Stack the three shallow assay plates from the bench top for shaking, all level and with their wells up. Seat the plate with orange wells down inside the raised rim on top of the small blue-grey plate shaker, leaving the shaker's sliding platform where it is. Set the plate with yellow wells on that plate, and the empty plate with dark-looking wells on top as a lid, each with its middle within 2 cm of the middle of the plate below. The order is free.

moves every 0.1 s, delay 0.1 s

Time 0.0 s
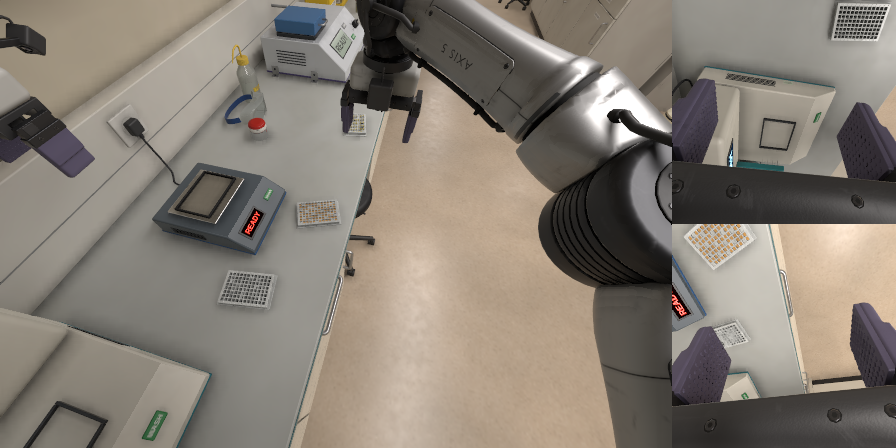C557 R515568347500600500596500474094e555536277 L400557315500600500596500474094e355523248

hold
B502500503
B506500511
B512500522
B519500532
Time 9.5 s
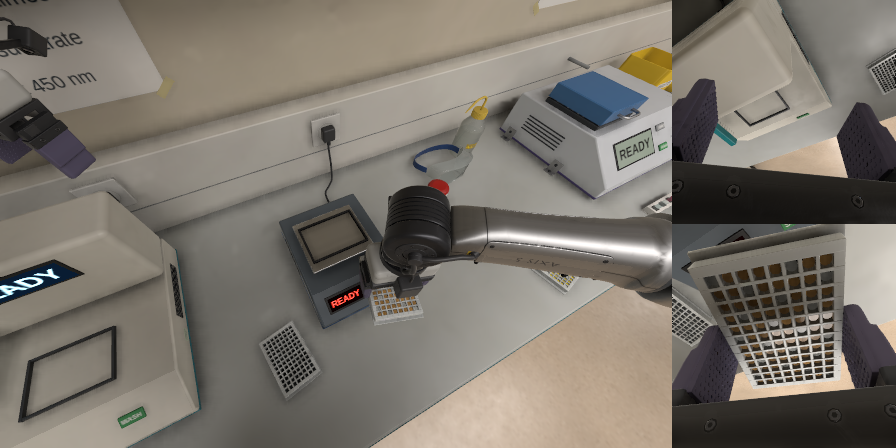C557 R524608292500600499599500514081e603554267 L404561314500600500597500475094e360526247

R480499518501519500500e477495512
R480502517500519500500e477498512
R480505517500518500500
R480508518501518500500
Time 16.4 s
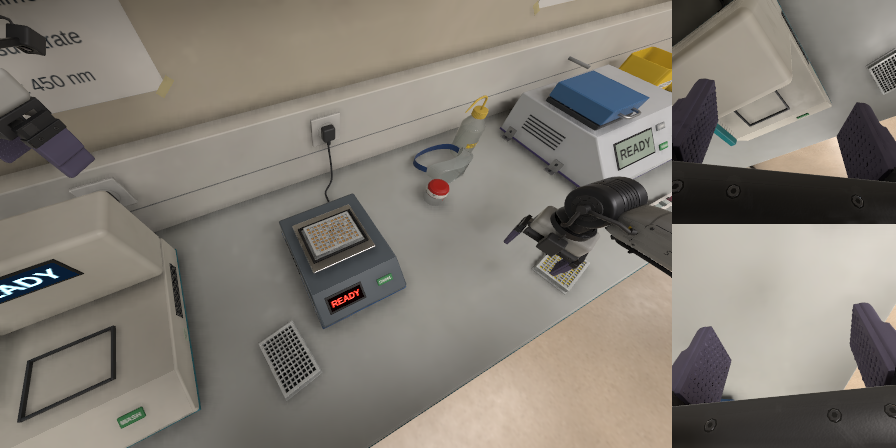C557 R611628317500600500569500427094e631566239 L404560314500600500597500475094e360526246

R547516494500497499500e505507493
R539517496500497499500e502505497
R526516497
R513512498500499500500
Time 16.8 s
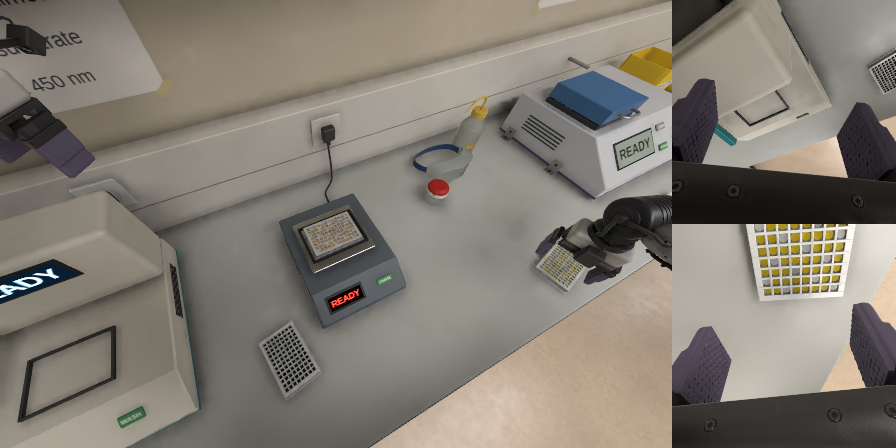C557 R634636314500600500573500432094e634570235 L404560314500600500597500475094e360526246

R504506500
hold
hold
hold
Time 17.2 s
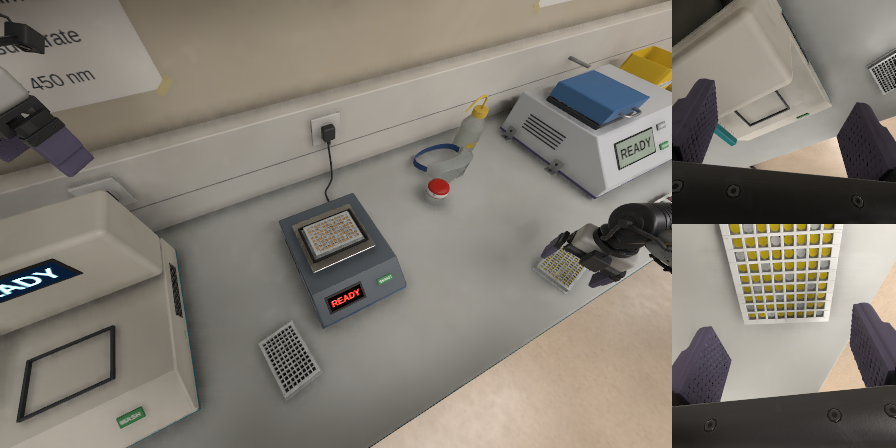C557 R638638314500600500574500432094e633571235 L404560314500600500597500475094e360525246

R503501502500502500500
R507503505500504500500
R513508510500506500500
R516512513500508500500
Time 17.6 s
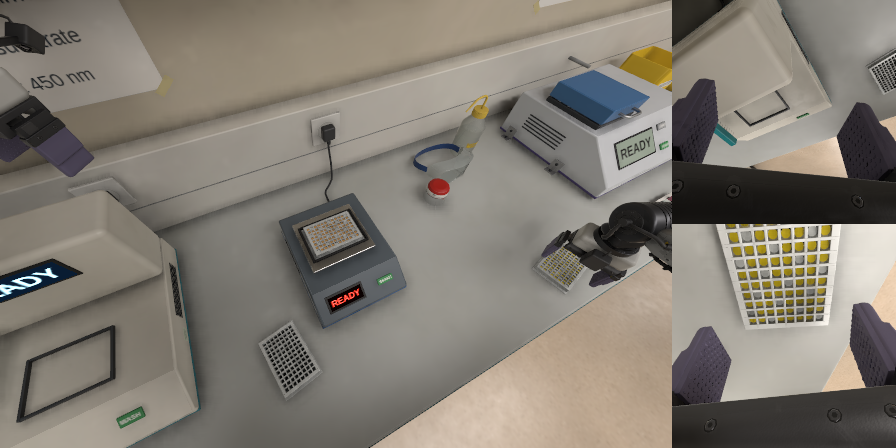C557 R639639315500600500572500431094e633572237 L404560314500600500597500475094e360525246

R514515511500508500500
R510517508501505499500
R506515504501502499500
R502512501500501500500
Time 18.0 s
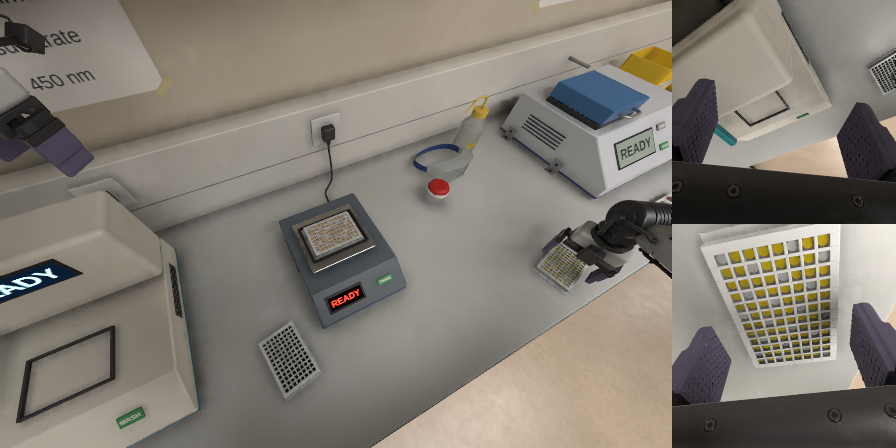C557 R645645320500600500564500423094e628576243 L404560314500600500597500475094e360525246

R500509500
R500508500
hold
R500501500
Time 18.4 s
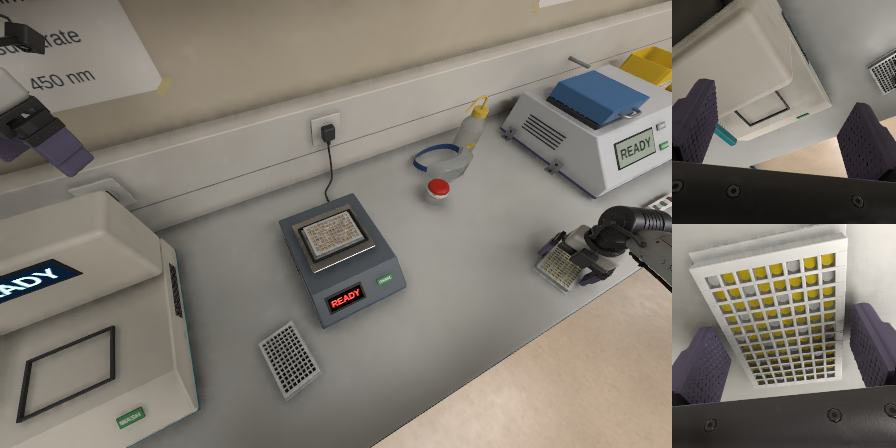C557 R645650320500600500564500423094e627579244 L404560314500600500597500475094e360525246

R500500500500500500460
R500500500500500500460
R500500500500500500460
hold
R500500500500500500460
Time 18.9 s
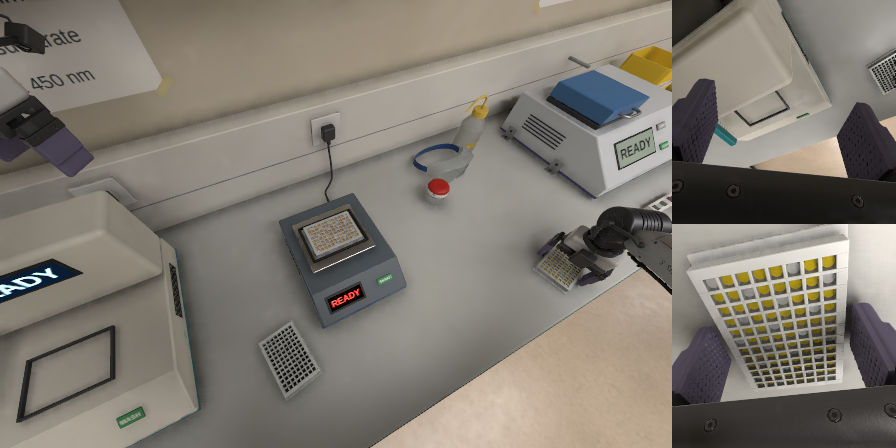C557 R645650320500600500564500423091e627579244 L404560314500600500597500475094e360525246

R500500500500500500460
R500500500500500500490
R500500500500500500490
R500500500500500500490
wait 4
R499493500
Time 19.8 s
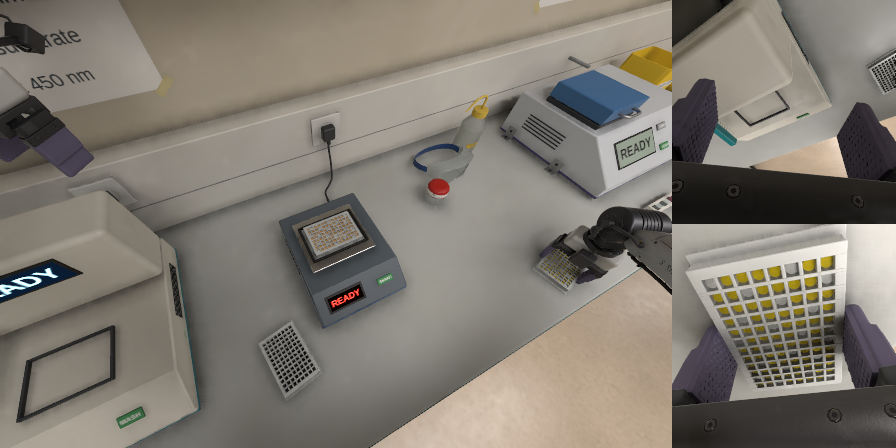C557 R645650320500600500564500423081e627579244 L404560314500600500597500475094e360525246

R497485500
R490474500
R481467500
R468465500
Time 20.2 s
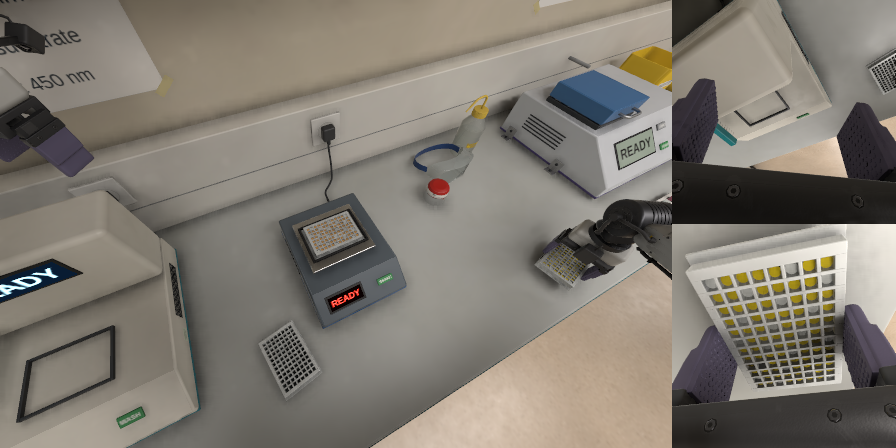C557 R642642320500600500564500423081e629576243 L404560314500600500597500475094e360525246

R458468500
R451472500
R449477500e499484501
R447482500e496484505
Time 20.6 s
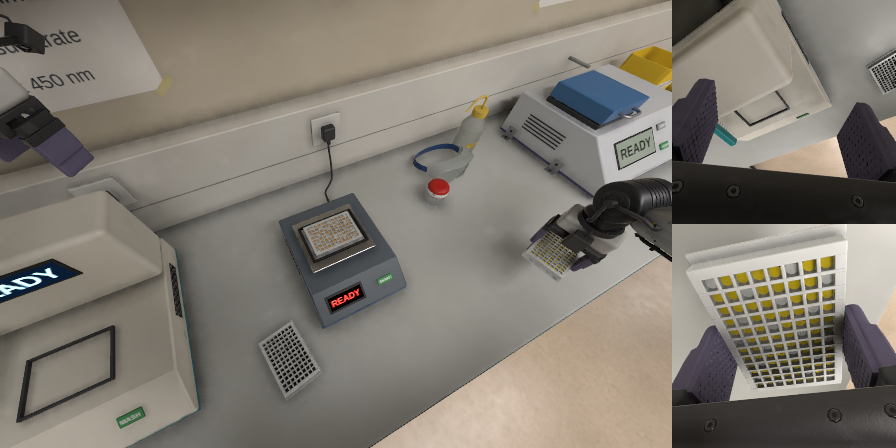C557 R626630320500600500564500423081e631568240 L404560314500600500597500475094e360525246

R446485501
R445487500500501500500
R444487500
R445491500
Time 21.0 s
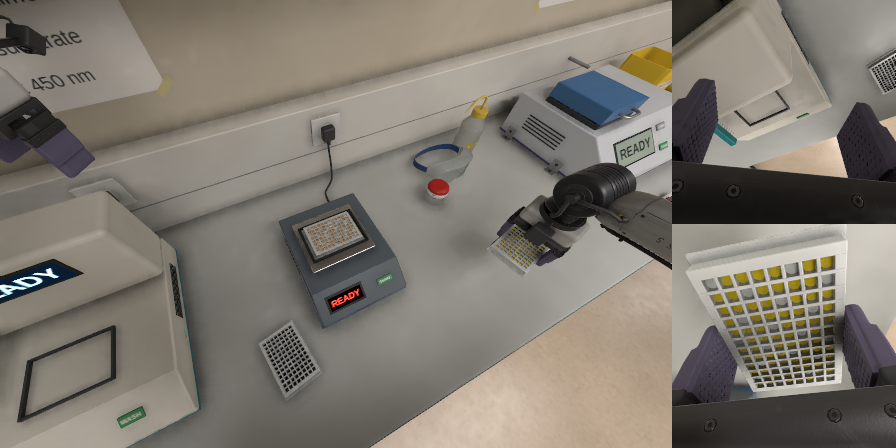C557 R600622319501600501563500422081e629562243 L404560314500600500597500475094e360526247

R445492500
R444493500
R444493501e480492522
R445494501e477493524
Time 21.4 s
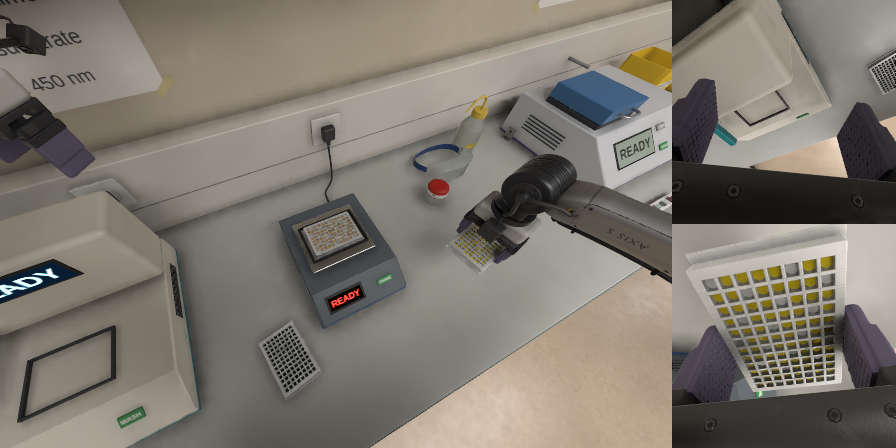C557 R576619319501600500563500422081e622560251 L404560314500600500597500475094e360526247

R445495500e475493524
R445497500
R444497500500501501500
R444498500
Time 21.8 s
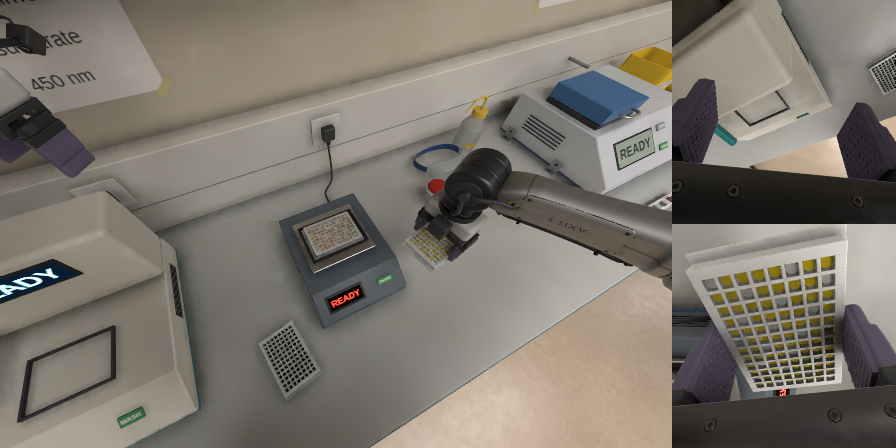C557 R555617319501600500563500422081e611557261 L404560314500600500597500475094e360526247

R445499500
R449500500
R455500500500500500500
R467500500e476497512
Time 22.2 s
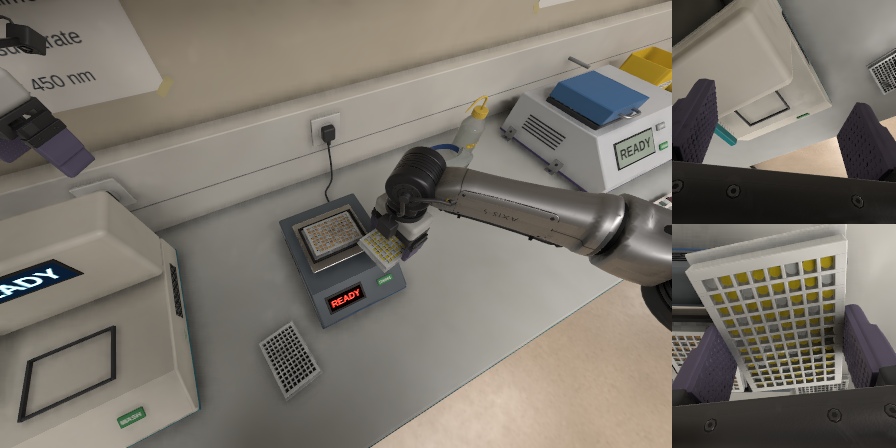C557 R529617318500600500562500422081e597557271 L404560314500600500597500475094e360526246

R480501500
R492501500
hold
hold
